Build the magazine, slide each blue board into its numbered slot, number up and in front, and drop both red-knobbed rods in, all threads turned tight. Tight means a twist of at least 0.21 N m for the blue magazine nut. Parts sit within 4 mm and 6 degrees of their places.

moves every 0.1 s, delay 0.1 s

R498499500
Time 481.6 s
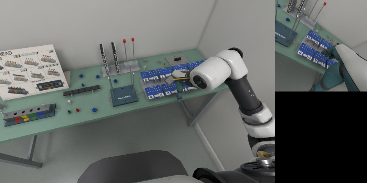C553 R544610335500600500485500599096t515488623i521606624m504606625r487607622l472604602e605601272 E491552

E490496
E466488
R499498499 E439478
E425473
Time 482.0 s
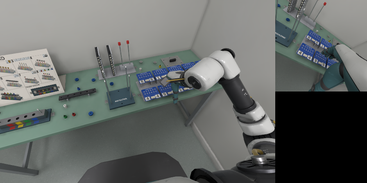C550 R533611338500600500474500597096t515488623i521606624m504606625r487607622l472604602e599602282 E485550

E435476
hold
hold
hold
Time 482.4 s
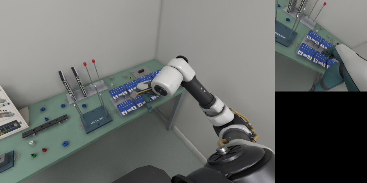C546 R508613341500600500453500588096t515488623i521606624m504606625r487607622l472604602e586604301 E472545

hold
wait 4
R498499499
R497499499499501501500
R495498499498502503500
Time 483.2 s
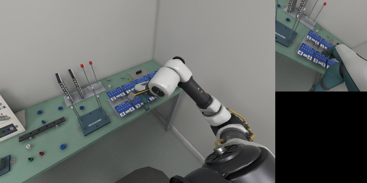C545 R507613341500600500453500588096t515488623i521606624m504606625r487607622l472604602e585604302 E472545

R494498498498502505500
R493498498497502506500
R492498498496503507500
R490497498495505509500
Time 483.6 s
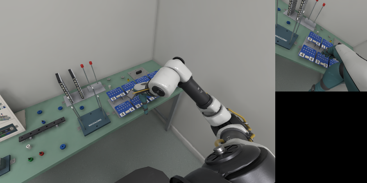C545 R505613340493600496455500590096t515488623i521606624m504606625r487607622l472604602e585604302 E472545

R489497497494506510500
R488496496493506511500
R487495496492506512500
R486494496491507514500
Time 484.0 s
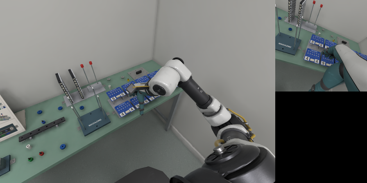C545 R500612339478597489462502593096t515488623i521606624m504606625r487607622l472604602e586604301 E472545

R486494497489509515500
R486492497488510516500
R485490497486510517500
R484488498484511519500
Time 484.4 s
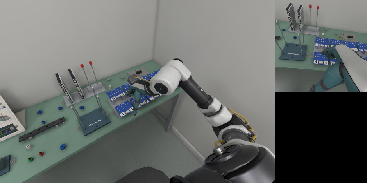C545 R494609338457588478473510596096t515488623i521606624m504606625r487607622l472604602e587603300 E472545

R484486499483512520500
R485485500482513520500
R486483502480514521500
R487481504478515522500
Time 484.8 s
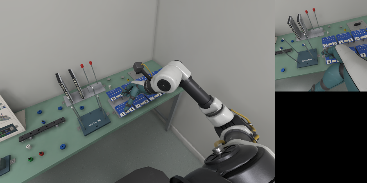C545 R488603337431566469484528595096t515488623i521606624m504606625r487607622l472604602e588603299 E472545

R489479506475515522500
R491477508474516523500
R493476512472517524500
R496475515470517524500
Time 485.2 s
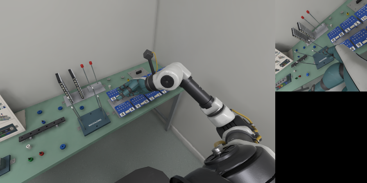C546 R483593340409529470490555583096t515488623i521606624m504606625r487607622l472604602e590602298 E472545

R498475519468517525500
R502475522467518525500
R505476526465519526500
R510477530464519527500
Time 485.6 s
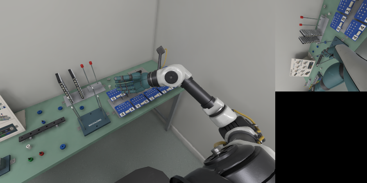C546 R483582349401487490484582555096t515488623i521606624m504606625r487607622l472604602e592602297 E472545

R514479532463518528500
R518480536461518531500
R521477538463518534500
R523470535471517536500
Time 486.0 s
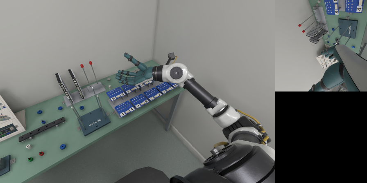C545 R490573365416454530457589515096t515488623i521606624m504606625r487607622l472604602e593601296 E472545

R523463527483516535500
R524460522492516533500
R527464519495517530500
R532471519495518527500
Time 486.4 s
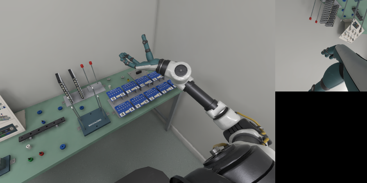C546 R502558377454433558422562510096t515488623i521606624m504606625r487607622l472604602e592603294 E472545

R536479520494519525500
R539486521493521523500
R541493519492523520500e489514495
R540500516491523516500
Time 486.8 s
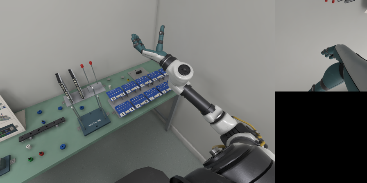C545 R519551387495431572411536528096t515488623i521606624m504606625r487607622l472604602e590607292 E472545

R539508514489523513500
R538516512487523511500
R536524509484522509500
R532530505482521507500
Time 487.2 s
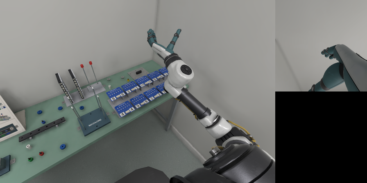C545 R537557393530446579418527550096t515488623i521606624m504606625r487607622l472604602e586612291 E472545

R529535501479519504500
R525540498477517503500
R520543495476514503500
R518548493474513506500
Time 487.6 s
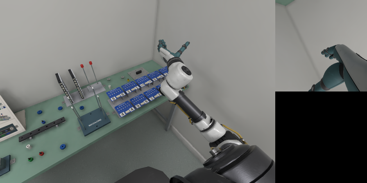C545 R550573394552472581429539559096t515488623i521606624m504606625r487607622l472604602e582616289 E472545

R517552493472513512500
R516555492472516519500
R513555490472518523500
R506549489473518526500
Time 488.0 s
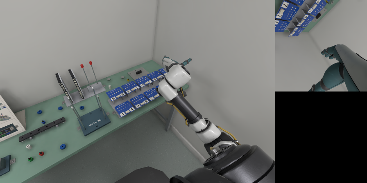C545 R558597391568513572432548556096t515488623i521606624m504606625r487607622l472604602e578617291 E472545

R496533493479515527500
R488515499485511528500
R482501504490508527500
R480494505492507526500
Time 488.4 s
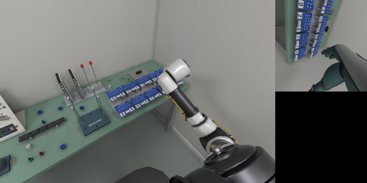C546 R556611388567555550427537557096t515488623i521606624m504606625r487607622l472604602e577614297 E472545

R480492503493507525500
R481490501493506523500
R481488499492506521500
R481487498492506520500
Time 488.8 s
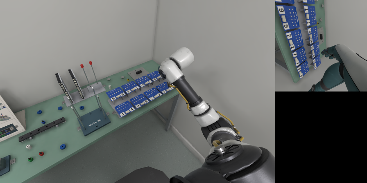C546 R548609389548579537423518561096t515488623i521606624m504606625r487607622l472604602e579608303 E472545

R482487497492506518500
R484487497492505517500
R485486496491505515500
R487485495491505514500
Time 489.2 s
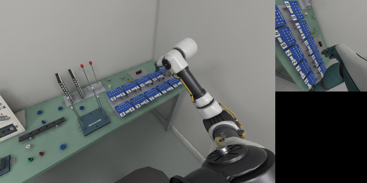C546 R541605388529593524425507566096t515488623i521606624m504606625r487607622l472604602e580602307 E472545

R487485494492504513500
R489486494493504512500
R490487494493503510500
R491488494494503509500
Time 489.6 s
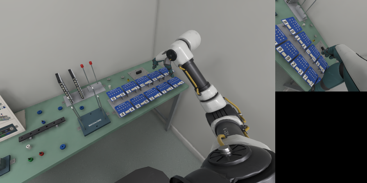C546 R536600385514598512429502570096t515488623i521606624m504606625r487607622l472604602e582598310 E472545

R492488495495503508500
R493490495495502506500
R494491496495502505500
R495492496496502504500
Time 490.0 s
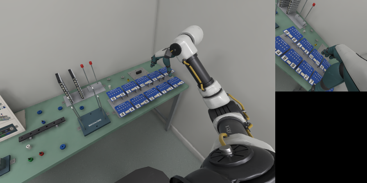C546 R533596383504600504431500572096t515488623i521606624m504606625r487607622l472604602e582595311 E472545

R496494497497501503500
R497495497499501502500
hold
R499497498500500501500
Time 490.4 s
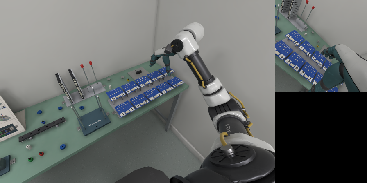C546 R531595382500600500432500573096t515488623i521606624m504606625r487607622l472604602e583594311 E472545

hold
R499498499
hold
hold
hold
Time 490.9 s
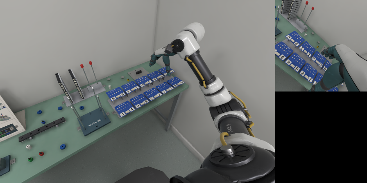C546 R531595382500600500432500573096t515488623i521606624m504606625r487607622l472604602e583594311 E472545

hold
R498497498
R498496498
hold
R499498499
hold
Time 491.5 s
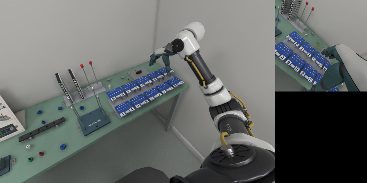C546 R531594382500600500432500573096t515488623i521606624m504606625r487607622l472604602e583594312 E472545

hold
B501499503
B504495511
B508490523
B512484535
B516480546
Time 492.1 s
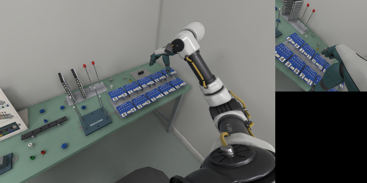C545 R531594382500600500432499573096t515488623i521606624m504606625r487607622l472604602e583594315 E472545

B520475557
B523472566
B526469573
B528468577
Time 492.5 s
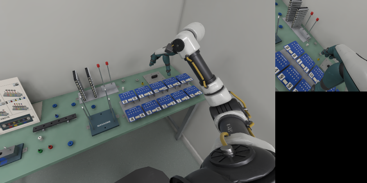C545 R531594382499600500432500573096t515488623i521606624m504606625r487607622l472604602e581594316 E472545

B529467580
B528467578
B528467577
B526469573
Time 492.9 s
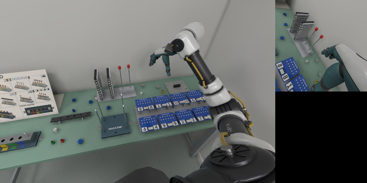C546 R531594382500600500432500573096t515488623i521606624m504606625r487607622l472604602e581594316 E472545

B525471569
B522474562
B518478552
B514483541
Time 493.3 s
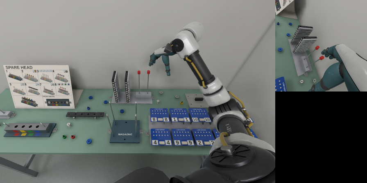C546 R531594381500600500432500573096t515488623i521606624m504606625r487607622l472604602e581594313 E472545

B510487530
B506492517
hold
hold
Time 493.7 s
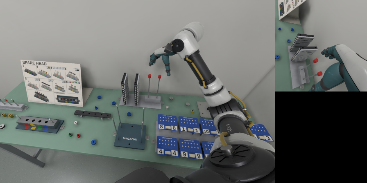C546 R531594381500600500432500573096t515488623i521606624m504606625r487607622l472604602e583594310 E472545

hold
hold
hold
R495501503500498500500t500503501i500497501m500496500r500497500l500498501
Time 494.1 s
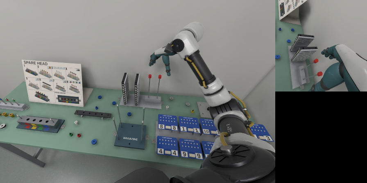C545 R531594382500600500432500573096t515488623i521606624m504606625r487607622l472604602e583594312 E472545

R489503505500495500500t500512501i500488501m500488500r500488500l500491505
R477507510500491500500m500488500r500488500
R466511514500487500500t500513500i500488500m500488500r500489500
R455513519500484500500t500511500i500490500m500488500r500488500l501489503
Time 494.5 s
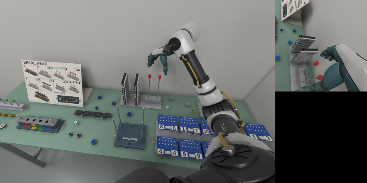C546 R525597385499600500426500567080t515499624i521594626m504595625r488595622l472596607e568600316 E472545

R450514521501481499500t500513500i500488500m500488500r500488500l501489502
R447514522501480499500t500513500i500489500m500488500r500488500l500488501
R448515521501480500500t500503500i500501500m500500499r500495500l500496499
R450518520501481500500t500507500i500498500m500499500r500495500l499497499
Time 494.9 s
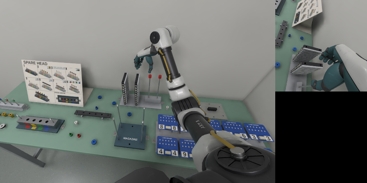C546 R506603393500600499411500546052t515514624i521581626m504581625r488581622l473582609e541599322 E472545

R453523518501481500500t500499500m500499500l500498500
R459526515501482500500t500505499i500494499m500496500
R467527511501484500500t500501500i500496500m500496500
R478521507501488500500t500504500i500498500m500499500
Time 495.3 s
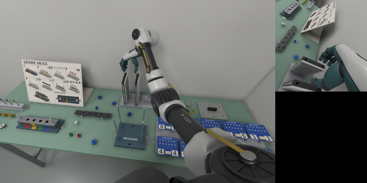C546 R488613400500600499402500521048t515516624i521579625m504580625r488578622l473580609e525590326 E472545

R487514503501493500500t500509499i500496500m500498500
R494505501501497500500t500499500i500499500
hold
hold
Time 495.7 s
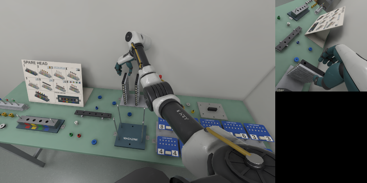C546 R483619402500600500401500512042t515520624i521576625m504578625r488578622l473580609e522586326 E472545

R500499498500500500500i500501500
hold
R500498498
R500501498
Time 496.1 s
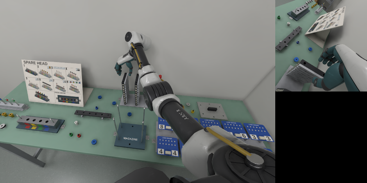C546 R483619402500600500401500512046t515516624i521577625m504578625r488578622l473580609e522586326 E472545

R500506498
R500513497
R499519497
R499520498
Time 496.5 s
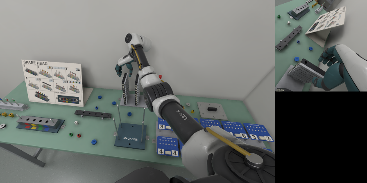C546 R483623402500600500401500512046t515516624i521577625m504578625r488578622l473580609e522588326 E472545

R499517498500499500500
R499510498
R499504498
R500500498
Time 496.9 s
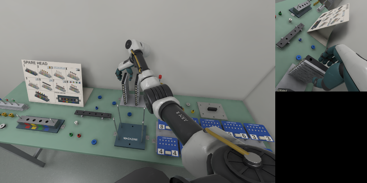C546 R483629402500600499401500511046t515516624i521577625m504578625r488578622l473580609e522589325 E472545

R500498498
hold
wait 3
R500497498
hold
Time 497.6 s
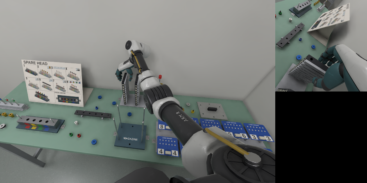C546 R483629402500600500401500511046t515516624i521577625m504578625r488578622l473580609e522589325 E472545

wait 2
Rt500505500i500495500m500495500r500495500l500495500
hold
Ri500495500m500495500r500495500l500495500
Rt500504500i500495500m500495500r500495500l500495500
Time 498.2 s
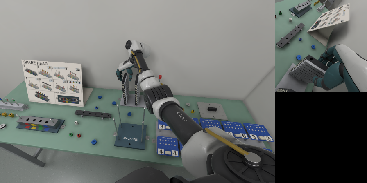C546 R483629402500600500401500511038t515520624i521573625m504573625r488574622l473575609e522589325 E472545

Rt500504500i500495500m500495500r500495500l500495500
Ri500495500m500495500r500495500l500495500
Rt500504500i500495500m500495500r500495500l500495500
Rt500504500i500495500m500495500r500495500l500495500
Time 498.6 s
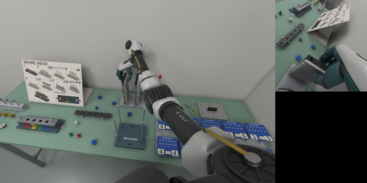C546 R483629402500600500401500511028t515524624i521567625m504568625r488568622l472570609e522589325 E472545

Rt500504500i500495500m500495500r500495500l500495500
Rt500504500i500495500m500495500r500495500l500495500
Rt500504500i500495500m500495500r500495500l500495500
Rt500501500i500499500m499500500r500494500l500495500
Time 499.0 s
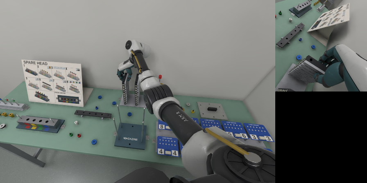C546 R483629402500600500401500511020t515527625i521562626m504562625r488562622l472563609e522589325 E472545

Rt500508498i500497499m500500499
R500499498t501516495i500494497m500498498r500498499
Rt502521493i500491496m501496498r500496499
Rt501519494r500496498l501499500
R500495498i499490497m500495499
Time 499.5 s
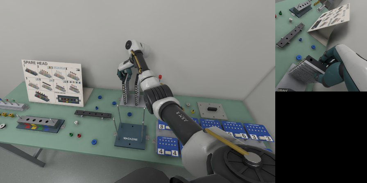C546 R483629402500600500401500511017t516529624i521561625m504561625r487560622l472560609e522589325 E472545

R500490498
R500480498t501519494
R499468498
R496457497501501500500
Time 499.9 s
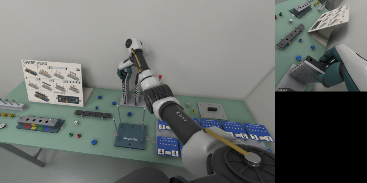C546 R483624402500600499401500511017t515529624i521561625m504561625r487560622l473560609e522588325 E472545

R492450495500502500500
R486448494500503500500
R481446492500504500500
R477448491500506500500
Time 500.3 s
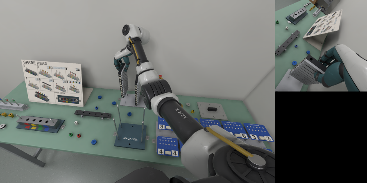C546 R479605400500600500401500515017t516529624i521561625m504561625r487559622l473559609e518583327 E472545

R474448490500506500500
R472450489500506500500
R470449488500506500500
R470450488500506500500
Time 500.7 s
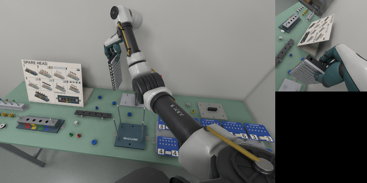C546 R468586397500600500403500523017t516529624i521561625m504561625r487559622l473559609e510574326 E472545

R470451489500504500500
R472453489500503500500
R475456490501502500500
R481464492501502500500t499518494r501497499l500499500
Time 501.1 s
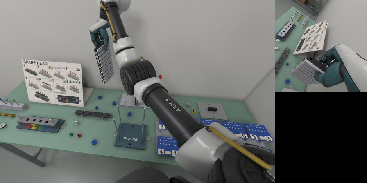C546 R457568393500600499404500528017t516529624i521561625m504561625r487559622l473559609e502561325 E472545

R488475494
R494485496
R497492497
hold
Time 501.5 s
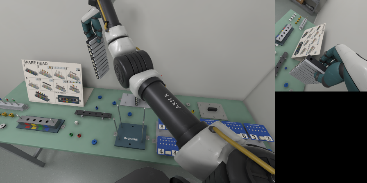C546 R454562392500600500404500529017t516529624i521561625m504561625r487559622l473558609e500554324 E472545

hold
hold
hold
R500498497
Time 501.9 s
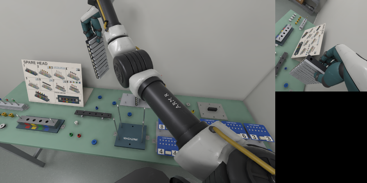C546 R454562392500600500404500529017t516529624i521561625m504561625r487559622l473558609e499555324 E472545

R500498496
hold
hold
hold
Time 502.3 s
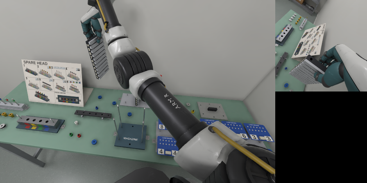C546 R454562392500600500404500529017t516529624i521561625m504561625r487559622l473558609e499555324 E472545

B497499501
B490497504
Rt498518495m501495498l500499500 B478494508
B466491512
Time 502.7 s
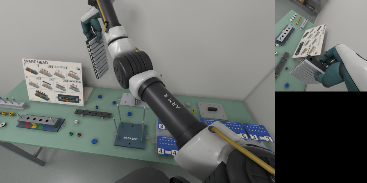C546 R454563391500600499404500529017t516529624i521561625m504561625r487559622l473558609e501556322 E472545

B456488515
B449485518
B442483520
B438481522
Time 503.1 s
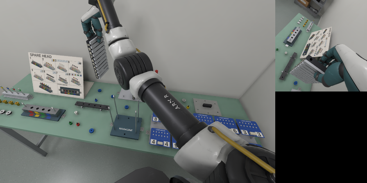C546 R454561391500600500404500529017t516529625i521561625m504561625r487559622l473558609e500556324 E472545

B436481523
B438481523
B441482521
B446484519
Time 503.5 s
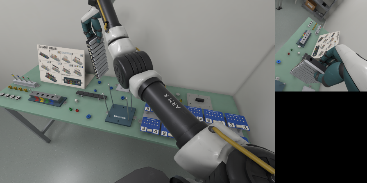C545 R454562392500600500404500529017t516529625i521561625m504561625r487559622l473558609e499555325 E472545

B453487517
B462489514
B472492510
B483495506
